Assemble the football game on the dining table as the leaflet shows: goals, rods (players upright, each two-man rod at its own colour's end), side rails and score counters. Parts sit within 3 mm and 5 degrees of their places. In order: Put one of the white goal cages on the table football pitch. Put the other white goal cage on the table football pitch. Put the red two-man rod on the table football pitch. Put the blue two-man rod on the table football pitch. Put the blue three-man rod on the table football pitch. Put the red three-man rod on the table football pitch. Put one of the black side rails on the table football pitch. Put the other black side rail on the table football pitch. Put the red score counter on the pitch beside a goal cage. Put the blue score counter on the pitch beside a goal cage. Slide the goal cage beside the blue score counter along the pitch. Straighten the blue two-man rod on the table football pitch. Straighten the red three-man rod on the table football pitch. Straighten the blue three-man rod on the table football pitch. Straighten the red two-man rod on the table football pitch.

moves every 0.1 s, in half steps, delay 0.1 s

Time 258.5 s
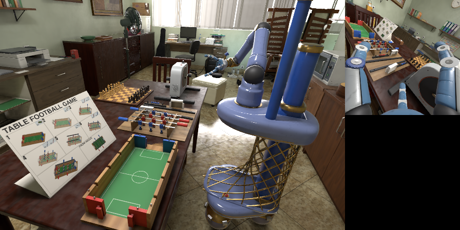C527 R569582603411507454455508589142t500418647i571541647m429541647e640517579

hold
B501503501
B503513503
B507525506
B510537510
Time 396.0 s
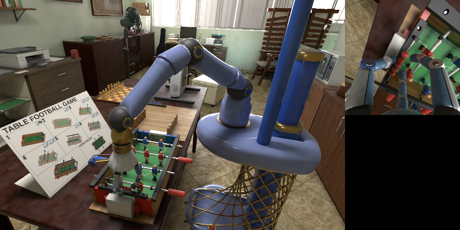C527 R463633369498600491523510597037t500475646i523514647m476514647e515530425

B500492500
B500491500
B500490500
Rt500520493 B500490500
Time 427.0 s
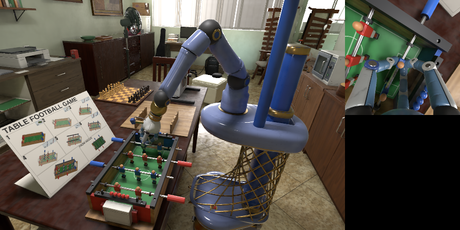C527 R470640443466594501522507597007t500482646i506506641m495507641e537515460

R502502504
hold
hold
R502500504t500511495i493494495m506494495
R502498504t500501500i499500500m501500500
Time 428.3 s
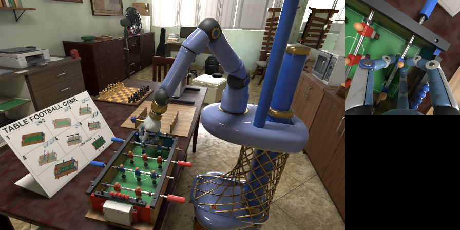C527 R470639443466594498521510597027t500472646i515511644m485511644e537514462

hold
hold
R501472502t500501500i501500500m499500500
R502444495
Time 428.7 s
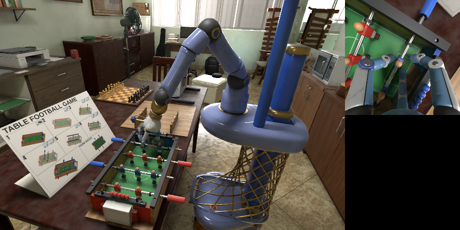C527 R470639443466594498521509597038t500472647i523514647m477514646e538513463

R507428470508500498500
R510432436518500495500
R515456402527500495500
R518486390529500496500
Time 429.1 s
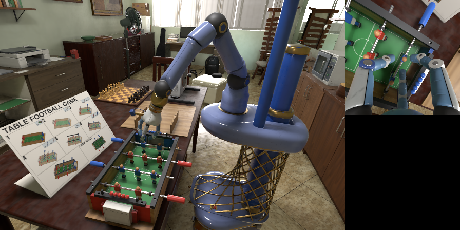C527 R472625434467594506521501598038t500473647i523514647m477514646e545511457

R515508407525500496500
R511520438517500498500e494546449
R505520470508500498500
R502516490
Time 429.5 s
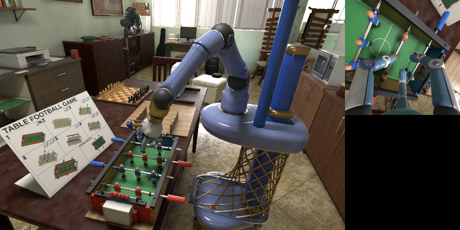C527 R475627418470593521521485597038t500473647i523514647m477513646e545520445

R499510498
hold
R500502500
hold
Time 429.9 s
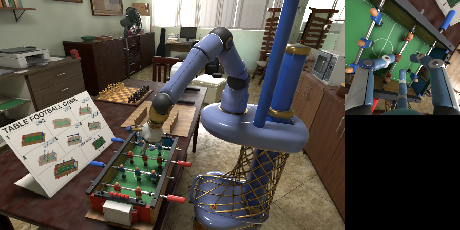C527 R475629417470593521521485597038t500473647i523514647m477514646e545521445

hold
hold
R501518502503500501500
R502536504504498503500e504522478
R501542506e506526472
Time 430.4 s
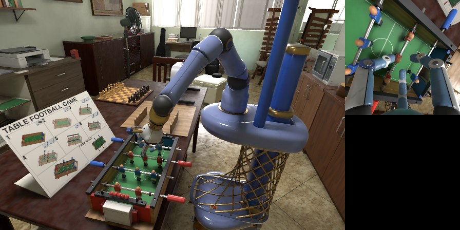C527 R475633418469593522521484596038t500473647i523514647m477514646e545523442

R503538505
R502528504500500500500
R500518504
Re504506491
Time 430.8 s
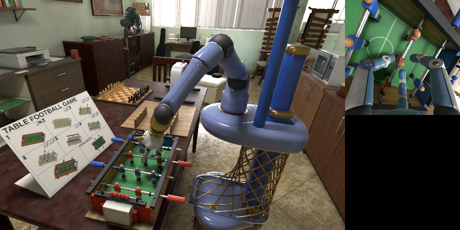C527 R475639419469592522520483596038t500473647i523514647m477514646e545527439

hold
hold
hold
Rt500506500i495497500m504497500
Rt500511500i490494500m509495500
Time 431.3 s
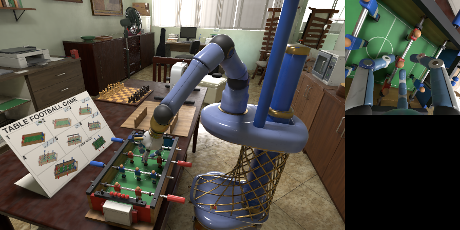C527 R475639419469592522520483596038t500473647i523514647m477513646e545527439

Rt500512500i490494500m510494500
Rt500501499i498499499m503499499
R501500502t500504496i496497496m504498496
Rt500512493i488493491m511493492
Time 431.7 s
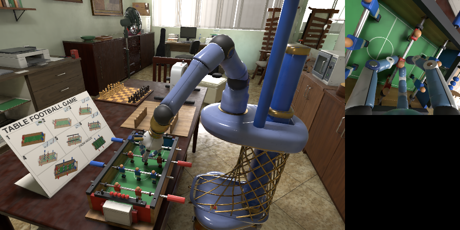C527 R475639418469592522520484597021t500480647i515509646m485509646e546527438

Rt500520490i480488486m519489487
Rt500519490m517490489
Rt500521489i489489492m512489492
Ri487490491m513490491
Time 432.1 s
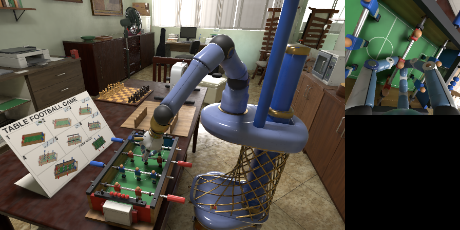C527 R475639419469592522520484597008t500482645i506506640m494507641e546527438

Rt500520490
hold
hold
R502502504487500502500
R503504505475500504500e505474518
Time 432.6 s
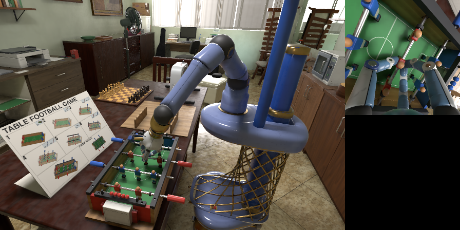C527 R475639418469592522520484597008t500482646i505507641m494507641e546527438

R501502506469500505500
R501502506471500506500
R501502506479500504500
R502502504487500502500
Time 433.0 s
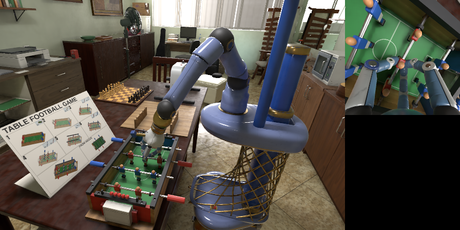C527 R475640418465594502520505598007t500482646i505507641m494507641e545521443

hold
hold
R502500504t500515493i490492493m509492493
R502498504t500505498i497497498m503497498
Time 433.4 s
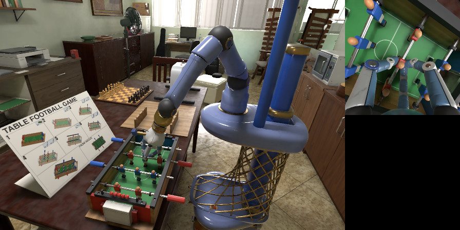C527 R475640419464593499520509598008t500482646i505507641m494507641e545520445

R501496502t500499500i501500500m499500500
R501494502i501501500m499501500
Rt500499499i501502500m499501500
Rt500499499i502502500m498501500
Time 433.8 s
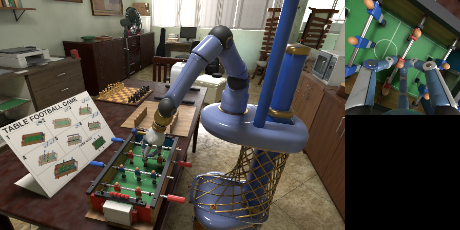C527 R475639419465594499520509598012t500479646i507507642m492507642e545520446

Rt500496499i507504501m494504501
Rt500492500i512505503m489505503
Rt500494501i512504504m488505504
Rt500498501i510503504m490503504
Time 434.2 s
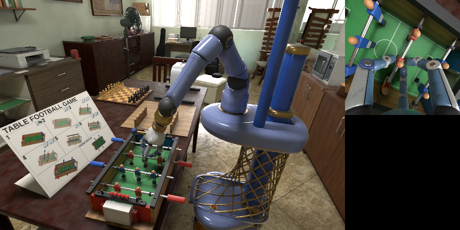C527 R475639419465594499520509598031t500472646i518512644m483512644e545519446

Ri506502502m494502502
hold
Rm498501500
Ri501500500
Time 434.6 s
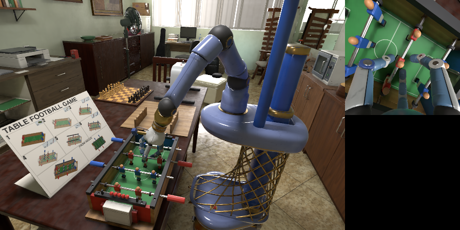C527 R475639419465594499520509598038t500472647i523514646m477514646e545519446

hold
hold
hold
hold
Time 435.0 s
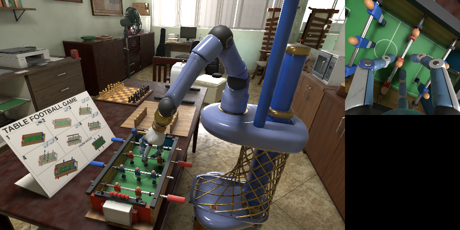C527 R475639419465594499520509598039t500472647i524514646m476514646e545519446

hold
hold
hold
hold
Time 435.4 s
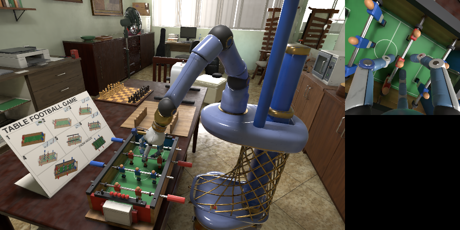C527 R475639419465594499520509598039t500472647i524514646m476514646e545519446

hold
hold
R500474500t500501500m500499500
R498446496
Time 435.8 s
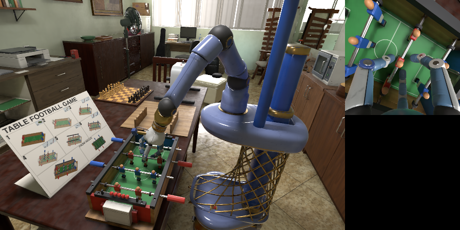C527 R475637419465593499520509598039t500473647i524514646m476514646e546518446

R495430473508500498500
R489432443516500496500
R481456411526500493500
R477486397530502493500
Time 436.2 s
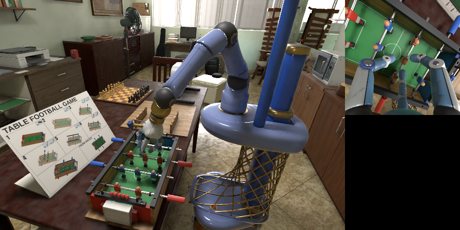C527 R473625411466594506520501598038t500473647i524514646m476514646e549516446

R480510413524502494500
R488522446514500497500
R494520476507500501500
R497516490
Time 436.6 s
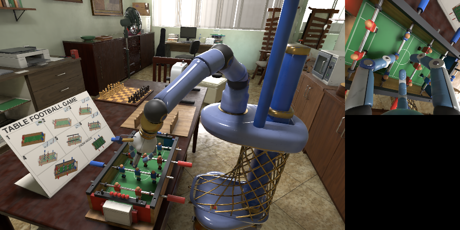C527 R470627396470593521521485597038t500473647i524514646m476514646e544536433

R501510497
R500504500
hold
hold
R502520504
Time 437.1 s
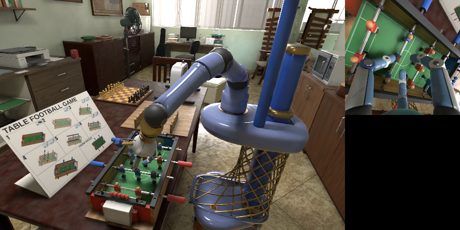C527 R470629395469593521521485597038t500473647i524514646m476514646e544537432

R503538505
R501546506
R501542506
R500530504
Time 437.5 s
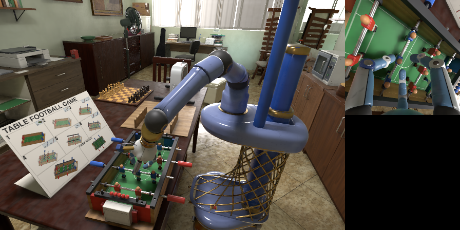C527 R470635396469593521521485597038t500473647i524514646m476514646e544540431

R501518502
R501508502
hold
hold
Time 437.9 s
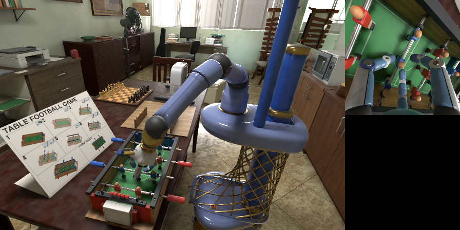C527 R470640397469593521521485597038t500473647i524514646m476514646e543542431

hold
Rt500503500i498499500m502499500
Rt500508500i493496500m507496500
R501498502t500512500i490494500m510495500
Rt500511500i490494500m510494500
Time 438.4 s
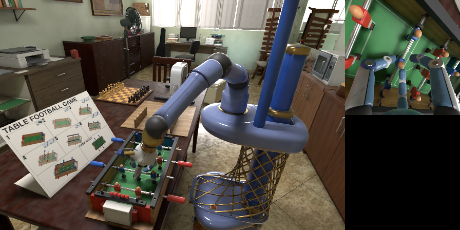C527 R470640397469593521521485597033t500477647i522513646m478512646e543542431

Rt500502498i499499499m501499499
Rt500507495i493496495m507495495
Rt500516490i485491488m517490488
Rt500520489i480489486m521488486
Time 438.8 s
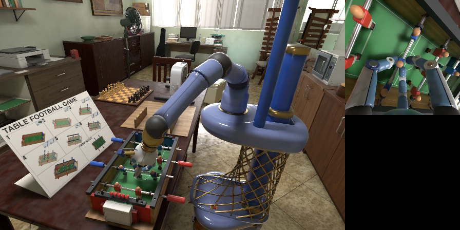C527 R470640397469593521521485597016t500482646i512507644m486508645e543542431

Ri485490489m517488488
Rt500521489i483489488m517487488
hold
Ri483488489
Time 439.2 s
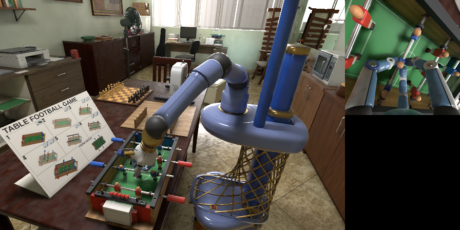C527 R470640397469593521521485597013t500483646i511507643m489508643e543542431

hold
R501500502498500501500i484488488m514487490
R501502502488500504500i484487487m509487492
R502504504479500506500
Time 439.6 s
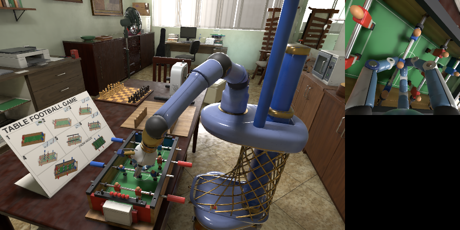C527 R470640397469593520521486597010t500483645i510507643m493508642e544540431

R502504504466500508500
R503506505461500511500
R503504505464502509500i485485487m508486492e510460520
R500504504474502507500
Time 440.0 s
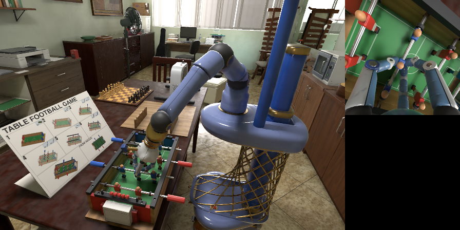C527 R470641396463593501521507598010t500483645i510507643m493508642e545532435

R499504503482502505500
R499502503490500503500m507486493
hold
R499502503m506486494
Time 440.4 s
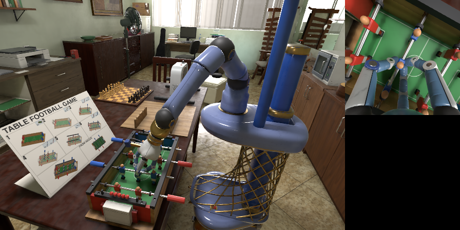C527 R470641396459591488521522595010t500483646i510507643m493507642e545529437

hold
hold
R499500503t500511495i492492494m504494497
R499498503t500501500i499500500m500500499
R499496503t500499500i501501500m499500500
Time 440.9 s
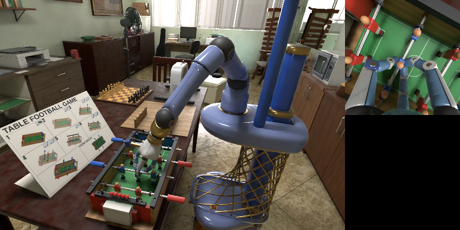C527 R470641396459591488521522595011t500482646i510507643m493507642e545528437

Rt500499499i502501500m498501500
R500496500t500499499i503501500m498501500
Rt500499499i503501500m497501500
Rt500493500i509505502m490504502
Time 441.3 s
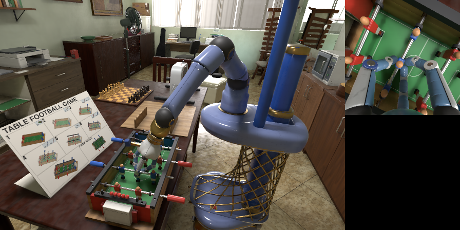C527 R470641397459591488521522595016t500479646i512508643m491509642e545528438

Rt500491500i510505502m488504503
Rt500495500i509504502m489504503
R500496500t500499501i505503502m493502503
R500480500m496501502
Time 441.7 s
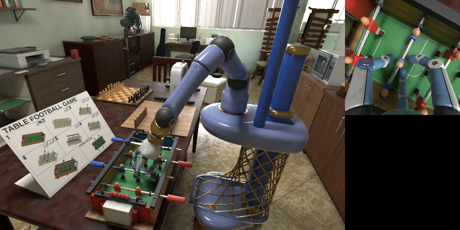C527 R470641397459591488521522595036t500471646i522513645m479513645e546528438

R500460500i502501501
R501436502m499501500
R501422502
R500422500m499500500
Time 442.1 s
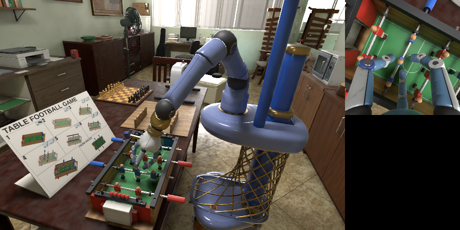C527 R470628397459590488521522595039t500472647i524514647m477514647e549521441

R500432500m499500500
R500450500
R500468500
R500486500
